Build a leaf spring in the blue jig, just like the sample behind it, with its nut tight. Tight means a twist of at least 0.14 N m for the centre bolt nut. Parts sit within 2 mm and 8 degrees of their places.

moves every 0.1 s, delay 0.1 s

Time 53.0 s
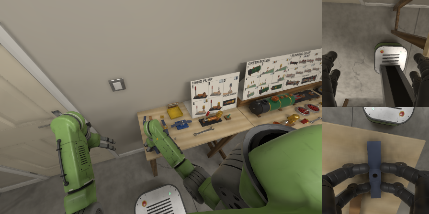C551 R491694327502600498413501450014t518484630i518515630m482515631r482485631e542640264 L424657298499600499594501534126t518574647i518426647m482426647r482574647e451618235

R532471525500471500500
R543480534500464499500m500494497
R549491540500461499500
R551497541500461499500
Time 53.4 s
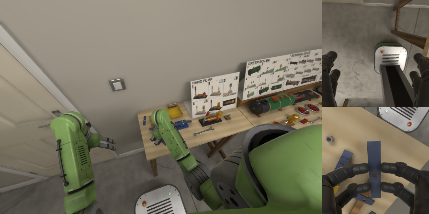C551 R504684338502600499443501418014t518484630i518515630m482515631r482485631e542635270 L424657298499600499594501534126t518574647i518426647m482426647r482574647e451618235

R550498541500461499500
R550497541501461499500
R549495540501462500500
R544496535501467500500
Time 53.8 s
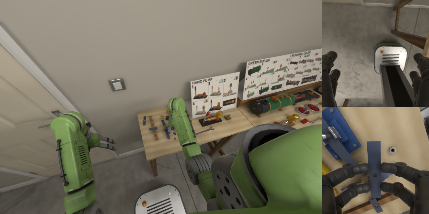C551 R525683354502600500498500400014t518484630i518515630m482515631r482485631e544629281 L424657298499600499594501534126t518574647i518426647m482426647r482574647e451618234

R536498529502473499500
R525503519501484499500
R515505511501494499500
R507504504501498499500
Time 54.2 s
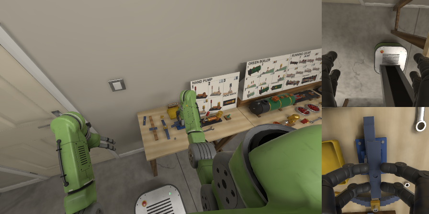C551 R538683364502600501530500405014t518484630i518515630m482515631r482485631e546627289 L424656298499600499594501534126t518574647i518426647m482426647r482574647e450618234

hold
R500499499
hold
hold
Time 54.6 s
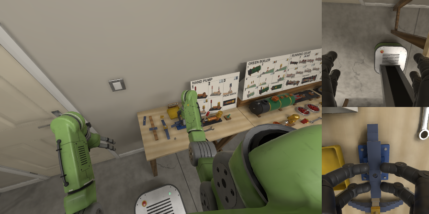C551 R539684365502600502531501405014t518484630i518515630m482515631r482485631e546627289 L424656298499600499594501534126t518574647i518426647m482426647r482574647e451618234

hold
R499500500
R498501500
R498501500
R499502499i500496498m500494496
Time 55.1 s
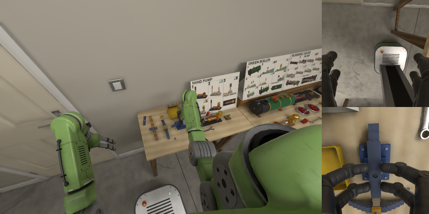C551 R539685365502600502531501405014t518484630i518515630m482515631r482485631e546627290 L424657298499600499594501534126t518574647i518426647m482426647r482574647e450618234

R500503499
R500503499
hold
hold
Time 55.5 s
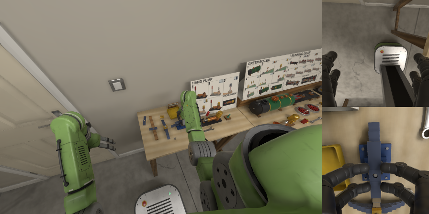C551 R539686365502600502531501405014t518484630i518515630m482515630r482485631e546628290 L424656298499600499594501534126t518574647i518426647m482426647r482574647e451618235

hold
Ri500497499
hold
R500500499
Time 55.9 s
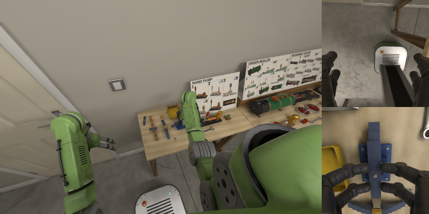C551 R539686365502600502531501405014t518484630i518515630m482515630r482485631e546628289 L424657298499600499594501534126t518574647i518426647m482426647r482574647e450618234

R500504499r500507496
R500507500
R500508500
R500508499i500496499
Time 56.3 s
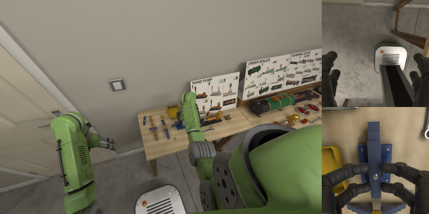C551 R539689365502600501531501405014t518484630i518515630m482515630r482485631e546629290 L424656298499600499594501534126t518574647i518426647m482426647r482574647e450618235

R499506499
R499504499
R499502500
hold
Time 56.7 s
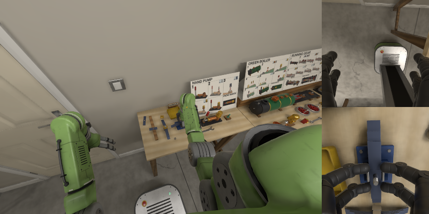C551 R538691365502600502531501405014t518485630i518515631m482515630r482485630e546630290 L424656298499600499594501534126t518574647i518426647m482426647r482574647e450618234

hold
hold
Rt500501500i500497499m500495498r500505498
R500499500i500499500m500498499r500502499
Rt500499500i500501500m500501500r500499500
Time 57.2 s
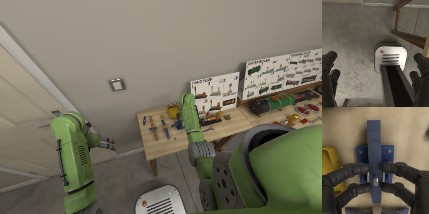C551 R538691365502600502531501405014t518485630i518515631m482516630r482485630e546630290 L424657298499600499594501534126t518574647i518426647m482426647r482574647e450618235

R500498500t500498500r500498500
R500497499t500497500i500502500m500502500r500497500
R500495499t500497500i500503500m500503500r500497500
R500488498t500494500i500506500m500506500r500494500
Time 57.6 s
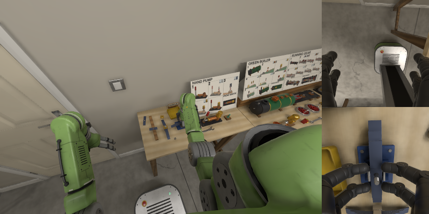C551 R538690365502600502531501405019t518482630i518517631m482518631r482483630e546629290 L424657298499600499594501534126t518574647i518426647m482426647r482574647e451618234

R498480498500503500500t500489500i500511500m500511500r500489500
R484476499500512501500t500486502i500515502m500515503r500485503
R468476501500523501500t500486508i500517510m500517511r500483510
R454481504499531501500t500483516i500518515m500514514r500481516
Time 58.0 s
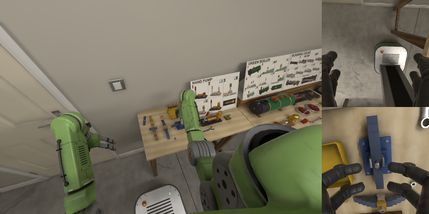C551 R531681366502600502513502401049t518467633i518533635m482533635r482468634e544627291 L424656298499600499594501534126t518574647i518426647m482426647r482574647e450618235

R446487507499535502500t500484513i500514511m500514511r500485511e482493515 Le500501501
R443489507499536502500t500484507i500517506m500518506r500482506
R443489506499537502500t500484502i500518502m500520503r500482502
R442488506499537502500t500481500i500520501m500521501r500480501
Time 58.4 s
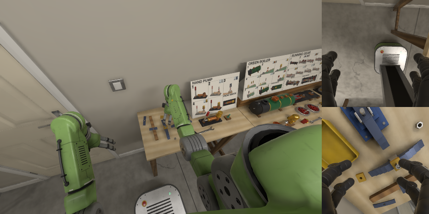C551 R507676371500600500459500409091t518447647i518554647m482555647r482445647e535625297 L424657298499600499594501534126t518574647i518426647m482426647r482574647e451619234

R442488505499537503500t500483500i500519500m500519500r500482500
R443488506499537503500t500485500i500513500r500487500
R444488507498537503500t500492500
R444488507498536503500r500498500
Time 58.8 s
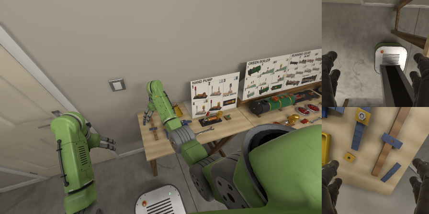C551 R483671376497600498417496445126t518426647i518574647m482574647r482426647e523621305 L424657298499600499594501534126t518574647i518426647m482426647r482574647e451619234

R445490506498535502500
R452491505499531502500
R460492505499526502500
R471494503499516502500
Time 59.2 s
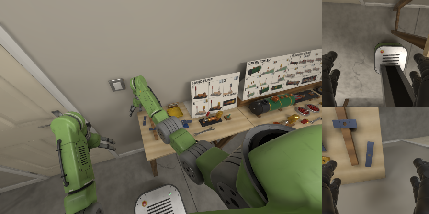C551 R463667379494600497401494489126t518426647i518574647m482574647r482426647e511614311 L424657297499600499594501534126t518574647i518426647m482426647r482574647e451619234

R480495502500507502500
R491497501
R498498500501501501500
hold
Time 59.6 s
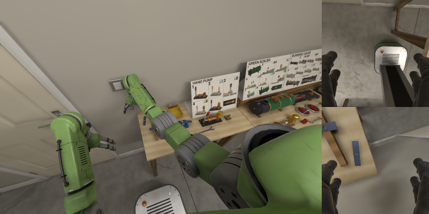C551 R458666380493600497400493496126t518426647i518574647m482574647r482426647e508611313 L424657297499600499594501534126t518574647i518426647m482426647r482574647e451619234

hold
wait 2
R502499500
hold
hold
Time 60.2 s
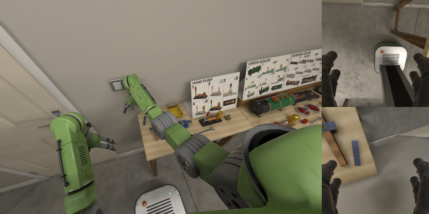C551 R458666380493600497400493496126t518426647i518574647m482574647r482426647e508611313 L424657297499600499594501534126t518574647i518426647m482426647r482574647e451619234

hold
R501501499e499501502 L501501499e499500501
R501507499e499506502 L501508499e499506501
R501515499e500511501 L501516499e499515501
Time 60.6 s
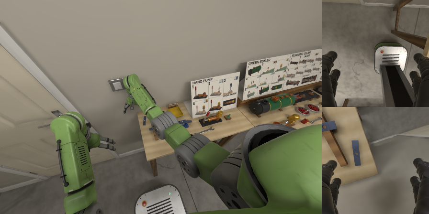C551 R458666380493600497400493496126t518426647i518574647m482574647r482426647e508611313 L424657297499600499594501534126t518574647i518426647m482426647r482574647e451618234

R501519499e500514501 L501518499e500517501
R501516499e500514501 L501516499e499516501
R501513499e500514501 L501514499e499515501
R501513498e499514501 L501513499e499514502
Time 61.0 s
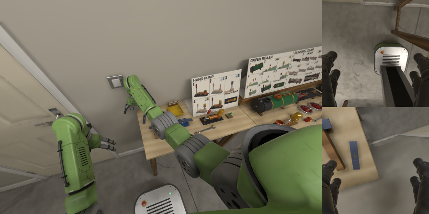C551 R458667380493600497400493496126t518426647i518574647m482574647r482426647e508611313 L424658297499600499594501534126t518574647i518426647m482426647r482574647e451619234

R501513498e499513501 L501513499e499515502
R501514499e499513501 L501513499e499514502
R501513499e499513502 L501513499e499514502
R501513499e499513502 L501513499e500514501
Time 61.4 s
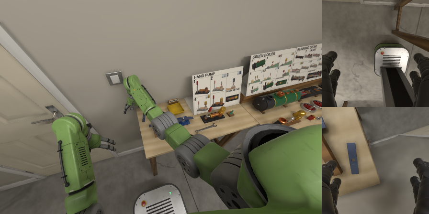C551 R458667380493600497400493496126t518426647i518574647m482574647r482426647e508611313 L424658297499600499594501534126t518574647i518426647m482426647r482574647e451619234

R501513499e500513501 L501513499e499514502
R501512499e499513501 L501513499e499513501
R501509499e499512502 L501509499e499510502
R501503499e499507502 Le499505502
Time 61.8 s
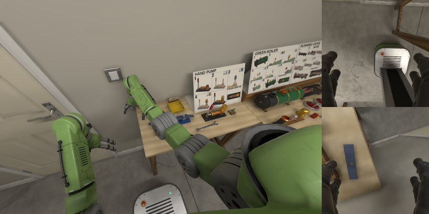C551 R458667380493600497400493496126t518426647i518574647m482574647r482426647e508611313 L424657297499600499594501534126t518574647i518426647m482426647r482574647e451619234

Re499502502 L501500499e499501502
hold
hold
R501508497500500497500
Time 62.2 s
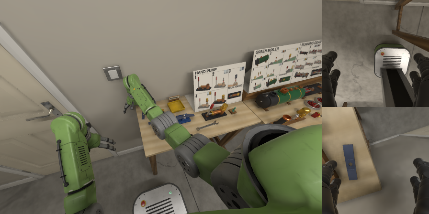C551 R458666380493600497400493496126t518426647i518574647m482574647r482426647e508611313 L424657297499600499594501534126t518574647i518426647m482426647r482574647e451618234

R500517496500500495500
R500518497500500496500
R500514498
R501508499
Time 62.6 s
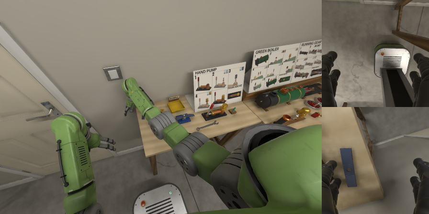C551 R458673379498600497400498496126t518426647i518574647m482574647r482426647e506611313 L424657297499600499594501534126t518574647i518426647m482426647r482574647e451618234

hold
hold
hold
R495499499
R489499499
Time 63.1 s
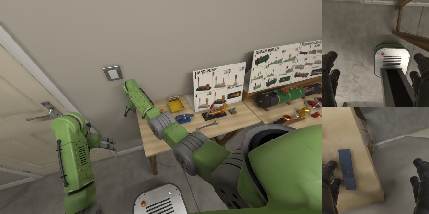C551 R457674379498600497400498496126t518426647i518574647m482574647r482426647e505611314 L424657297499600499594501534126t518574647i518426647m482426647r482574647e451618234

R487499499
R489499499
R494499499
R499499499
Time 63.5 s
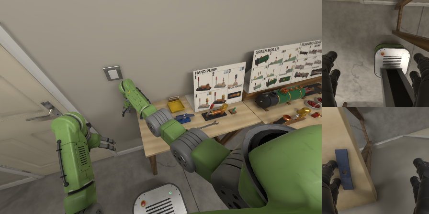C551 R452674379498600497400498496126t518426647i518574647m482574647r482426647e502607315 L424657297499600499594501534126t518574647i518426647m482426647r482574647e451618234

hold
hold
R502497499t500503500i500497500m500498500r500503500
R502495499t500509500i500492500m500492500r500509500
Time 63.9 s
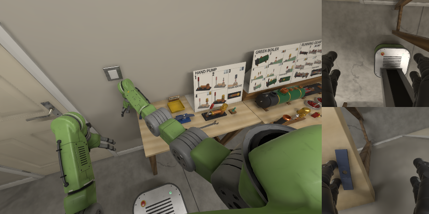C551 R452674379498600497400498496126t518426647i518574647m482574647r482426647e502607315 L424657297499600499594501534126t518574647i518426647m482426647r482574647e451618234

R502492499t500512500i500489500m500489500r500512500
R503490498t500511500i500490500m500489500r500511500
R510490498500500499500t500508499i500490499m500490499r500511499
R518492499t500505500i500490500m500490500r500511500
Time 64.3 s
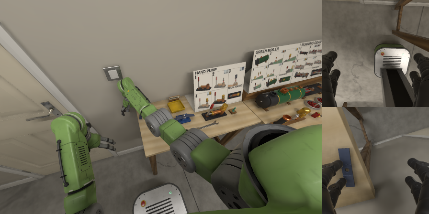C551 R453671379498600497400498496106t518439647i518561647m482561647r482439647e503608314 L424657297499600499594501534126t518574647i518426647m482426647r482574647e451618234

R524495499500500498500t500505500i500490500m500489500r500512500
R526498498500500497500t500506500i500489500m500488500r500512499
R523499498t500507500i500489498m500489497r500512495
R517500499t500508500i500489494m500489492r500512490
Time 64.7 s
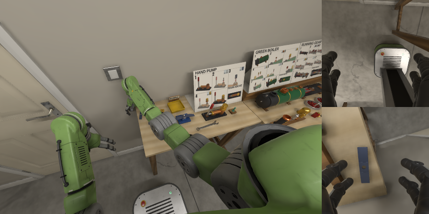C551 R463669379501600498400501496086t518447647i518548647m482547647r482454646e509613312 L424657297499600499594501534126t518574647i518426647m482426647r482574647e451618234

R509500500t500508500i500488488m500488486r500513486
Rt500509497i500488486m500488487r500511489
Rt500509492i500490489m500489491r500510493
Rt500509489i500490494m500490496r500508497
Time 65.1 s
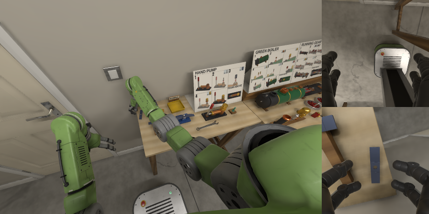C551 R466669379501600497400501496058t518457645i518532634m482531633r482470632e510614312 L424657297499600499594501534126t518574647i518426647m482426647r482574647e451618234

Rt500512487i500492498m500497499r500504499
Rt500510491i500495500m500496500r500503500
Rt500508495
Rt500506499
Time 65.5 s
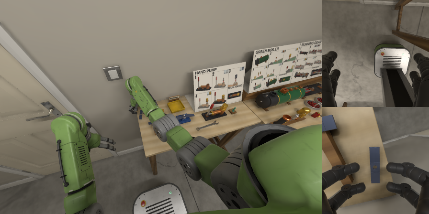C551 R466669379501600497400501496036t518471631i518524630m482525631r482476630e510614312 L424657297499600499594501534126t518574647i518426647m482426647r482574647e451618234

R501507499t500497503i500499500r500501500
R502517500500501500500t500501500
R502520500t500503499
R502517500
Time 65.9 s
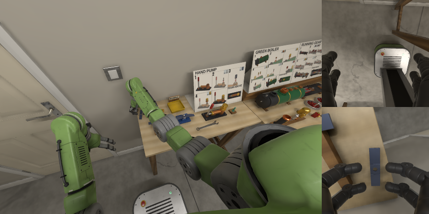C551 R466674379502600497400502497034t518473632i518523631m482523631r482477630e510615312 L424657297499600499594501534126t518574647i518426647m482426647r482574647e451618234

R501510500
hold
hold
hold
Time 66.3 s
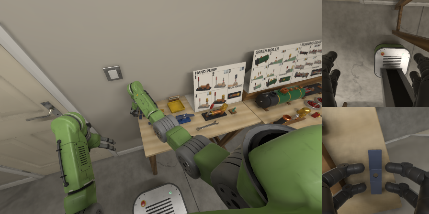C551 R466678380502600497400502497030t518477631i518523631m482523631r482477630e510616312 L424657297499600499594501534126t518574647i518426647m482426647r482574647e451618234

hold
R501501499t500503500i500496500m500496500r500504500
Rt500504500i500495500m500495500r500505500
R501500499t500504500i500495500m500495500
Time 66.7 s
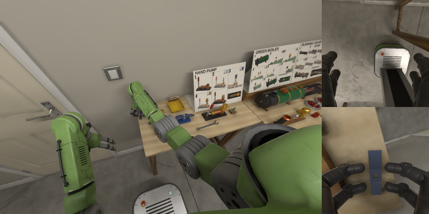C551 R466678380502600497400501497025t518479631i518520631m482521631r482480630e510616312 L424657297499600499594501534126t518574647i518426647m482426647r482574647e451618234

Rt500503500i500495500m500495500r500505500
Rt500503500i500495500m500495500r500505500
Rt500503500i500495500m500495500r500505500
Rt500503500i500495500m500495500r500502500
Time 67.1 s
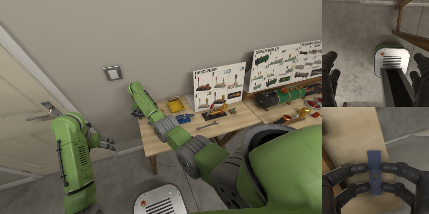C551 R466678380501600497400501497016t518483631i518515631m482516631r482484631e510616312 L424657297499600499594501534126t518574647i518426647m482426647r482574647e451618234

R501500499t500501500i500501500m500500499r500499500
Rt500501499i500497498m500497498r500504498
Rt500502498i500494497m500494497r500507497
Ri500494497
Rr500506498
R501498499m500495498
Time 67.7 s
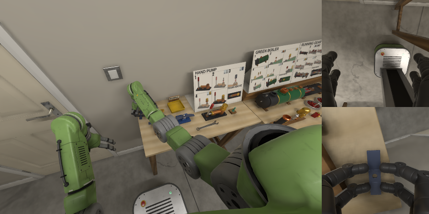C551 R466678380501600497400501497014t518483630i518514630m482515631r482484631e510616312 L424657298499600499594501534126t518574647i518426647m482426647r482574647e451618234

R501494499
R501484499r500506497
R504475498500502500500
R521469496500512500500i500496498
